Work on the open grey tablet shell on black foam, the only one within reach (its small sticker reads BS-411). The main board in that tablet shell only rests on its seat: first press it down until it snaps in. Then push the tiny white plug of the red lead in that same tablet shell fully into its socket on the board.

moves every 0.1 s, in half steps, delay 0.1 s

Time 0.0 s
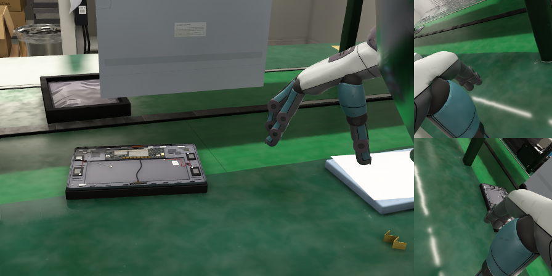C524 R546574411499600501409499542119t521486652i530630654m506630655e654594381 L409569355500600500590500457119t522514652i530370654m506370654e412545234

hold
Ri499500500m500498500
Ri497500500m500476498
Ri494500500m501446482
Ri493500499m502432454
Rm502450448
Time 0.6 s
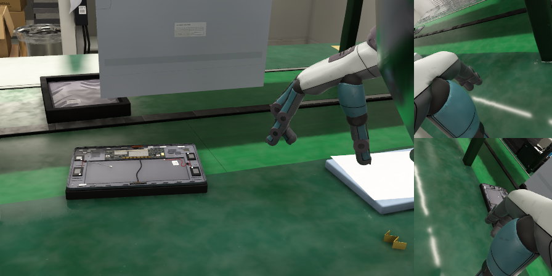C524 R546574411499600501409499542096t521486652i524628653m507577637e654594381 L409569355500600500590500457119t522514652i530370654m506370654e412545234

Rm502477461
hold
Rm501498492
Ri499499500m500500494
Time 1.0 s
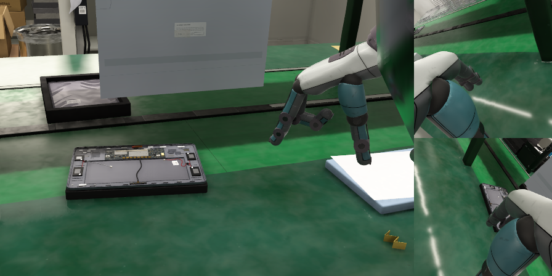C524 R546574411499600501409499542083t521486652i522625654m509554597e654594381 L409569355500600500590500457119t522514652i530370654m506370654e412545234

R489506511500504500500t500503501i499496500
R473516526500510500500t500507501i499493500m500500498
R454526544500516500500t500510501i500493499
R438534558500520500500t500511501i500493499
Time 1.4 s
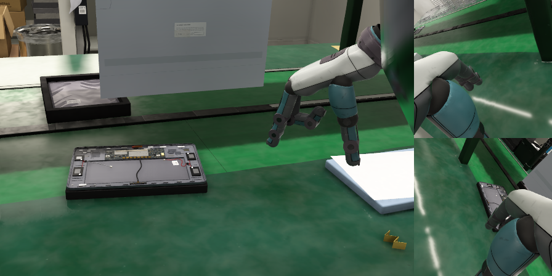C524 R541577416499600500412499548072t522493653i521616655m509554593e653592384 L410569355500600500590500457119t522514652i530370654m506370654e412545233

R429540567500522500500t500510500i500493499
R429540569502524500500t500510500i500492500
R429540569502524500500t500511500i500490497
R429540569504524502500t500510499i501489491e470450541
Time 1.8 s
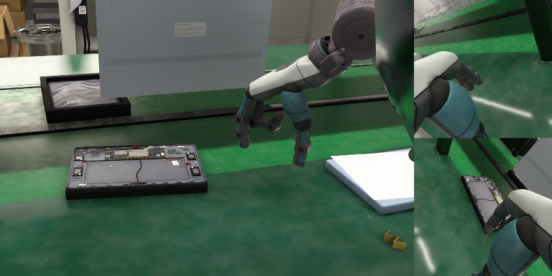C524 R527585430500600499421501562054t522505653i521606654m509554593e647583393 L409569355500600500590500457119t522514652i530370654m506370654e412545234

R427540569504526502500t500510494i502489486
R427540567504526502500t501511487i503491484
R427540569502524500500t502511483i502491489
R429542569502524500500t502507486i502491494
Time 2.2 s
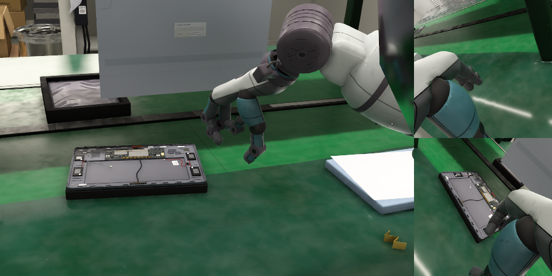C524 R511593444500600499433501574032t523520642i524592637m509554593e638571403 L409569355500600500590500457119t522514652i530370654m506370654e412545233

R429540569504524502500t501506491i501490498
R429540569504526502500t500507496i501490500
R429540569502526502500t500510498i501490500
R427540569502524500500i501490501
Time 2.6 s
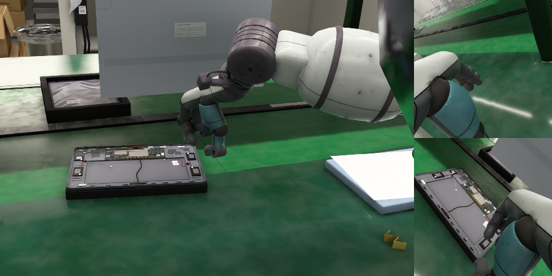C524 R497601459500600499448501585018t524529633i526580635m509554593e624558412 L410569355500600500590500457119t522514652i530370654m506370654e412545234

R427540569504524500500t500507500i500495500
R427540569504524500500t500507500i500495500
R429540569502526502500t500508500e399442530
R429538569502526502500t500509500i500497500e391450524
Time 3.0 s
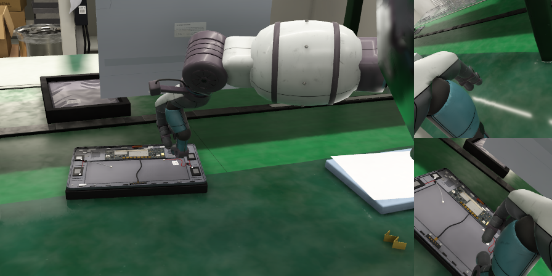C524 R482609473501600499463501593005t524538633i527573636m509554593e604542419 L409569355500600500590500457119t522514652i530370654m506370654e412545234

R429540569502524500500t500499500i500497499e384456519
R427538569504524500500t501504497i502492496m500500497e376464514
R436536562504522500500t500499500i500501500m499500500
R447530551504518502500t500504501i500502501m500500501
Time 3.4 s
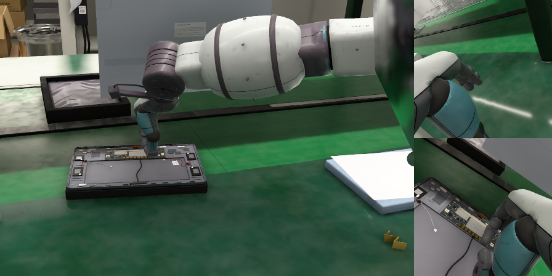C524 R467617487501600499479501598000t524542632i528567633m509554591e579535422 L409569355500600500590500457119t522514652i530370654m506370654e412545234

R464518535504512502500t500501501i499502501m500500501
Rt501507497i501494497m500500497
R496498504t500502500i500501500m500501500
Rm500500501
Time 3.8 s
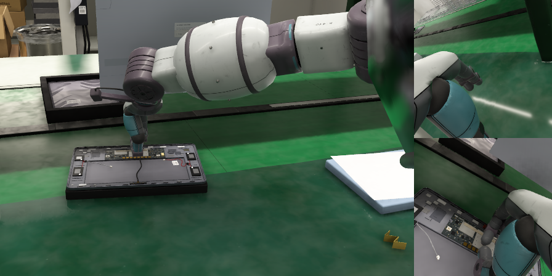C524 R463620491500600500484500599000t525547631i528567633m508554591e571534422 L409569355500600500590500457119t522514652i530370654m506370654e411545233

hold
R503500508500500500500
R508498519
R510502525
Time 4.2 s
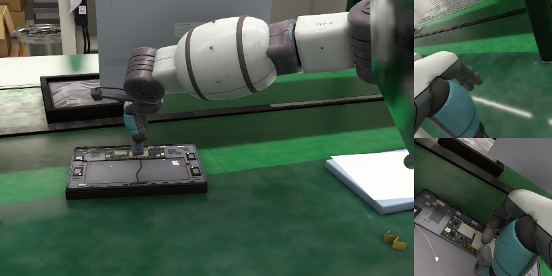C524 R463619493500600500484500599000t524545633i527571635m508554593e571534422 L409569355500600500590500457119t522514652i530370654m506370654e412545234

R504512522
R499520514
R497522508
R498518502
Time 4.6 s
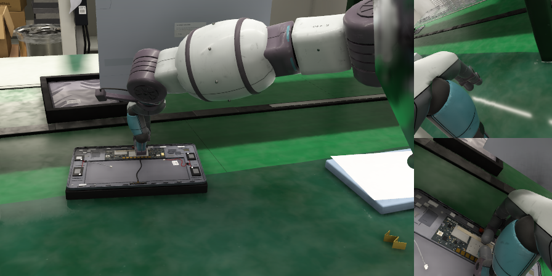C524 R464623496500600500484500599000t524545633i527571635m508554593e569535423 L409569355500600500590500457119t522514652i530370654m506370654e412545234

R500516500
R502520500
R502526500i499500501
R502526500i499501502
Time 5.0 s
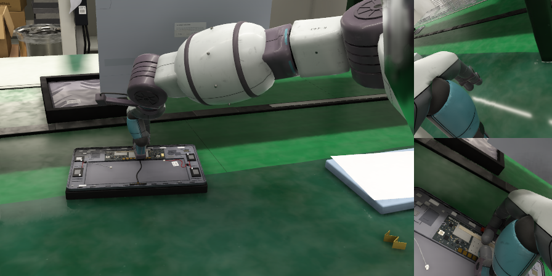C524 R463624496499600501484499599000t524546633i527571634m508554593e569536423 L410569355500600500590500457119t522514652i530370654m506370654e412545234

hold
Rt500499501
Rt500501500i500500501m500500499
Rt500502499i500499500m500500497
R506514501t500499501i499502502
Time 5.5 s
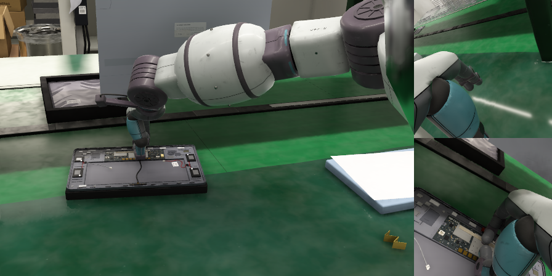C524 R463624496499600501484499599000t524546632i527570633m509554592e569536423 L410569354500600500590500457119t522514652i530370654m506370654e412545234

R506500499t497489506i497513507m500500499
R515482489t498476510i495525511m500500502
R526466478t498477509i496525509
R539466468t498480506i496523506m500500502
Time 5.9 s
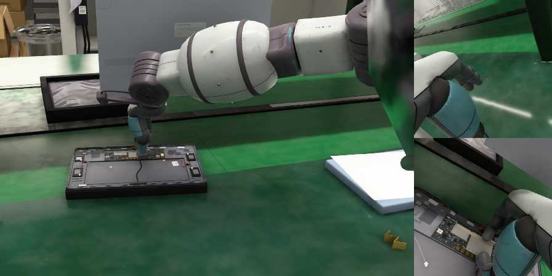C524 R466620494500600501484499599024t522528641i524590643m509554592e574535423 L409569355500600500590500457119t522514652i530370654m506370654e412545234

R544472460i498511502
R546480456i499503501
R546488456
R544494460
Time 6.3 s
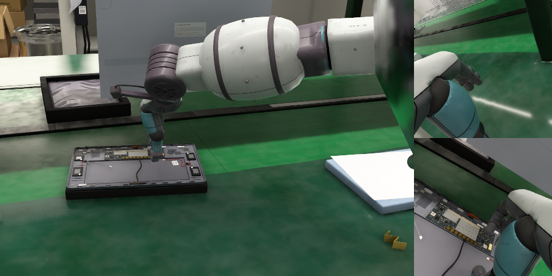C524 R477616484499600501484499599039t520518643i522599645m509554593e588536422 L409569355500600500590500457119t522514652i530370654m506370654e411545234

R535498467t502500500i500499500
R522498480
R509500491
hold
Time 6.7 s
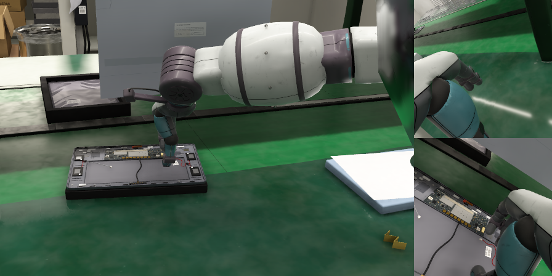C524 R481616481500600501484499599038t522518643i522599645m509554593e595539421 L409569355500600500590500457119t522514652i530370654m506370654e412545234

hold
R500502500
R500512500
R500524502 L500500500
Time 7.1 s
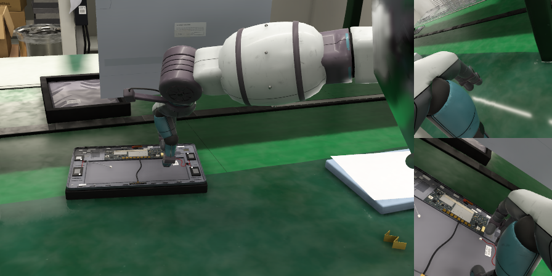C524 R481616481500600500484500599038t522518643i522599645m509554593e594539421 L410569355500600500590500457119t522514652i530370654m506370654e412545234

R500526502
R500520500
R502510496
R503502492
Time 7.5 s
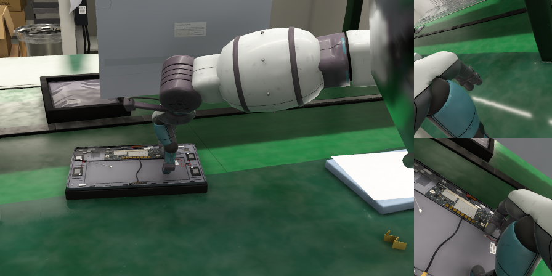C524 R481621481500600500484500599038t522518643i522599645m509554593e594539421 L409569355500600500590500457119t522514652i530370654m506370654e412545234

R503500486
R502500482
R502502480
R502500482
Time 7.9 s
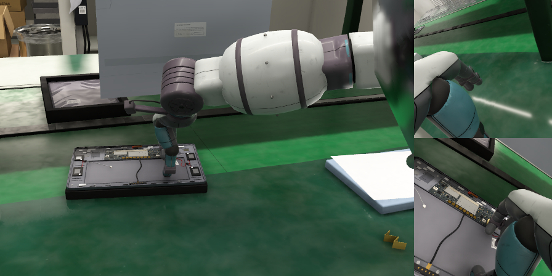C524 R481621477500600500484500599038t522518643i522599645m509554593e595540421 L409569355500600500590500457119t522514652i530370654m506370654e412545234

R503500488
hold
R500500500
hold
R498500500500498500500t501502497i501498497
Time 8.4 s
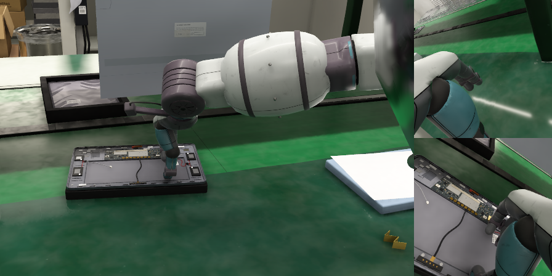C524 R481621476500600500484500599038t522518643i522599645m509554593e596540421 L409569355500600500590500457119t522514652i530370654m506370654e412545234

R500496500500496500500t502506491i502495491
R500490502502492500500t501509491i502492491
R501484506502486502500t501510493i502491494
R501482510504484502500t500510497i501490498
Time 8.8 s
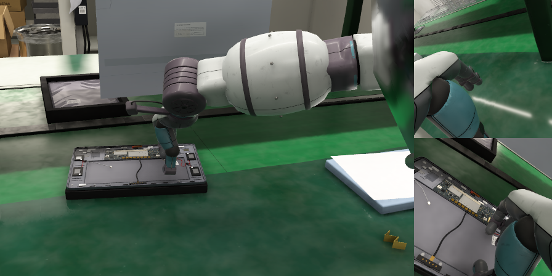C524 R481619477500600501478499598026t524526634i525590636m509554593e598540421 L409569355500600500590500457119t522514652i530370654m506370654e412545234

R503486514504484502500i501490500
R502490518504482500500i501489500
R504496520502482500500t500504500i501489500
R502500522504482502500t501506501i501495500
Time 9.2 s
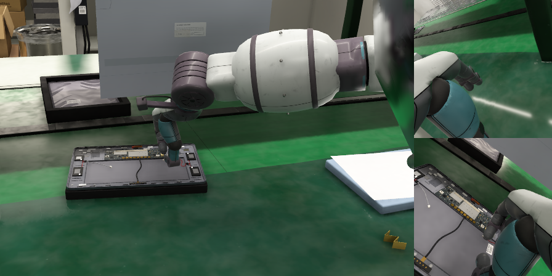C524 R482616480499600504466496594012t524534633i526577636m509554593e601542420 L409569355500600500590500457119t522514652i530370654m506370654e412545234

R502504522504482502500t501508500i501495500
R504504520504482502500t500508500i500496500
R502504516502486502500t500499500i500499500
R503504512502490502500t500500498i501494497m500500498
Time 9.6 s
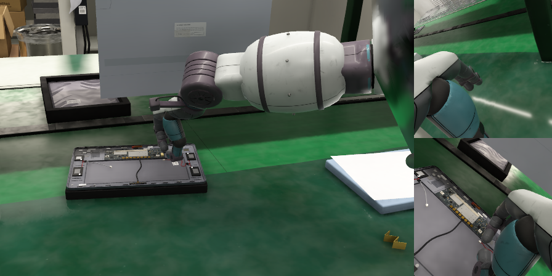C524 R482617484497600506455494589001t524542633i527572636m509554593e604544419 L409569355500600500590500457119t522514652i530370654m506370654e412545234

R501502506502494502500t500498500i500499500m500500501
Rt500504500m500500501
R500500500t500505501m500500501
Rt500504499i500497499m500500499
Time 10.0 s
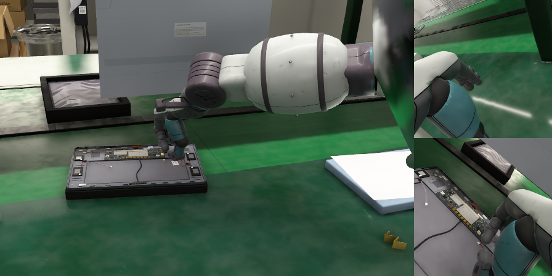C524 R482617485496600507453493588000t524542633i527571636m509554593e605544419 L410569355500600500590500457119t522514652i530370654m506370654e412545234

Rt500505497i501494497m500500498
R498500498498504500500t500497502i500502501
R498500496498510498500t498484508i497517507m499500500
R497500494496516498500t498475511i495527511m500500501
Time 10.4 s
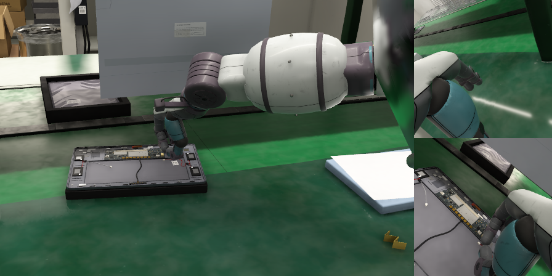C524 R482617485497600506456494589002t524541635i527573637m508554591e604544419 L410569355500600500590500457119t522514652i530370654m506370654e412545234

R495500491496520498500t497480508i495525508e481494506
R495500491496522498500t498486504
R497500492496524498500m500500501
R497498492496524498500i500502500
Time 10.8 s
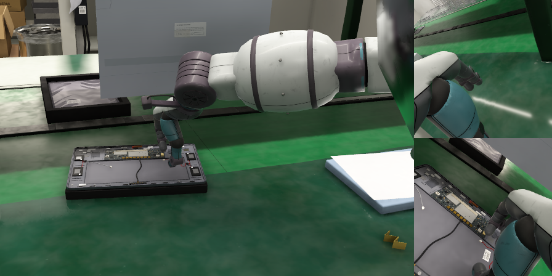C524 R482618483498600503470497595036t521519643i522597645m509554593e599542420 L410569355500600500590500457119t522514652i530370654m506370654e412545234

R495498491496522498500
R495500491496518498500t501500500
R498500496496514498500
R500500498
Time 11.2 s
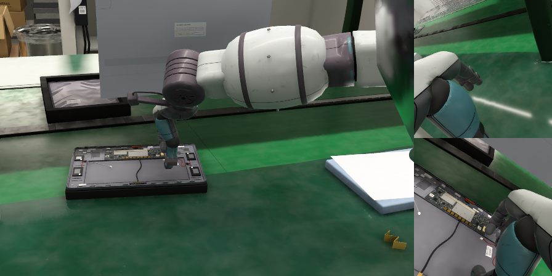C524 R481617481500600500483500599037t522518643i522598645m508554593e595540421 L409569355500600500590500457119t522514652i530370654m506370654e412545234

hold
hold
hold
R498510498
R498518496
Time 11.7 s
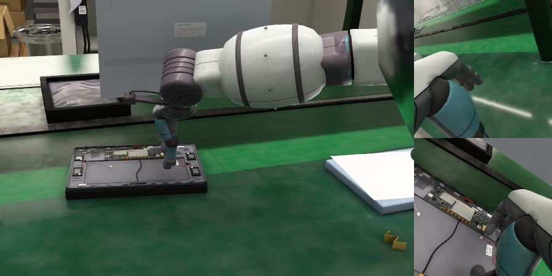C524 R481618481500600500484500599037t522518643i522598645m508554593e594539421 L409569355500600500590500457119t522514652i530370654m506370654e412545234

R500520498
R500516500
R500510498
R501504494
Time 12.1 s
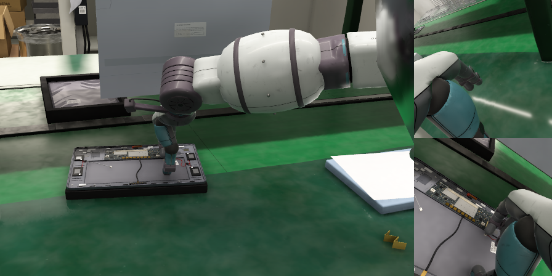C524 R481621481500600500484500599037t522518643i522598645m508554593e594540421 L409569355500600500590500457119t522514652i530370654m506370654e412545234

R503502488
R504500482
R504500480
R502500482
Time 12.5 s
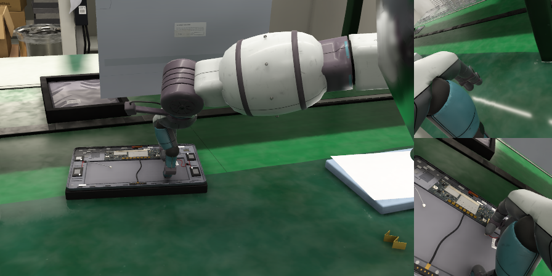C524 R481621477500600500484500599037t522518643i522598645m508554593e595540421 L409569355500600500590500457119t522514652i530370654m506370654e412545234

R501500488
hold
hold
hold
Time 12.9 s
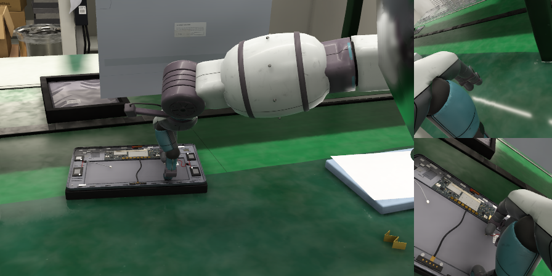C524 R481621476500600500484500599037t522518643i522598645m508554593e596540421 L409569355500600500590500457119t522514652i530370654m506370654e412545234

hold
R500496500500496500500t501503494i501497494
R500490502502492500500t502506490i502493490
R501484506504488502500t502509491i502491492
R501482510504486502500t501510495i502490496
